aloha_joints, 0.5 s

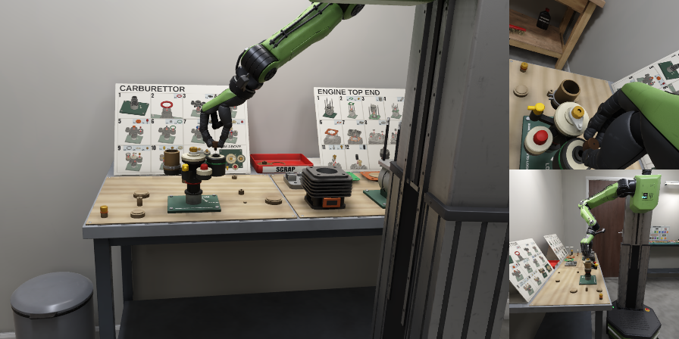R joints -49 66 120 -47 86, 291 -405 164, 0 0 -100, 90 -44 0, 10, tips 14 35 124, 23 60 125, 6 60 125, -10 43 56. Torso joints 859. Base. Camera 220 719 414, -2 -96 -27, -100 1 4
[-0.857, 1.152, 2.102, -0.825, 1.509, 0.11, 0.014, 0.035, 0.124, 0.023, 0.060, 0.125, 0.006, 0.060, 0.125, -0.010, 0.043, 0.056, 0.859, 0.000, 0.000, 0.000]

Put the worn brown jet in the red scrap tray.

[-0.864, 1.181, 2.148, -0.915, 1.592, 0.00, 0.014, 0.037, 0.123, 0.024, 0.059, 0.125, 0.007, 0.058, 0.124, -0.010, 0.042, 0.060, 0.859, 0.000, 0.000, 0.000]
